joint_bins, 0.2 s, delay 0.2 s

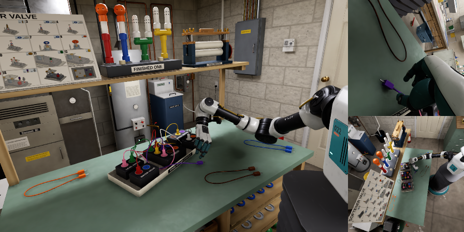R joints 28 46 94 94 -108 -106, 459 -350 59, 37 20 -91, -48 87 0, 16, tips 15 25 124, 15 69 125, 6 43 74, -10 41 66, -21 39 59. Torso joints 326. Base. Camera 357 489 547, 24 -92 -32, -97 -23 -6

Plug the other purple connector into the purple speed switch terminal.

128 122 121 121 126 118 41 128 128 128 128 128 128 128 128 128 128 128 128 128 128 128 128 128 128 128
